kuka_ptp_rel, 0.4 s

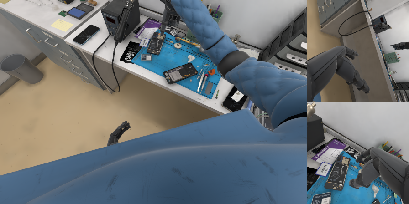R joints 59 19 -34 86 13 -102 74, 661 -220 874, 6 19 -98, 71 -70 -9, 41, tips 17 7 124, 27 85 125, 6 44 75, -13 40 66. L joints -17 35 -46 99 30 26 88, 265 69 673, 24 -97 8, -91 -19 37, 96, tips 17 13 122, 29 -106 124, 6 -107 125, -18 -107 121. Torso joints 284. Head -15 66. Camera 142 -15 1263, 39 -11 -92, -26 -97 0

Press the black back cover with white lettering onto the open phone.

R: PTP_REL {A1 -1.01, A2 -2.43, A3 5.24, A4 4.04, A5 -4.56, A6 -3.63, A7 -3.84}
R: GRIP(41.2)
L: PTP_REL {A1 0.26, A2 1.03, A3 -0.46, A4 1.88, A5 2.14, A6 0.54, A7 -2.95}
SET_torso({t1 -35.6})
